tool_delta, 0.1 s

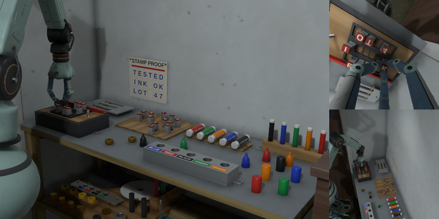R -378 425 1483, -2 100 1, -79 -2 62, 13, tips 0 -13 146, 13 8 146, -13 8 146. Base. Camera 517, 0 29 96, 100 -1 0

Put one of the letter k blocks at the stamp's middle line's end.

R500500502500501500487t500509496i484494492m515494492 B500500500
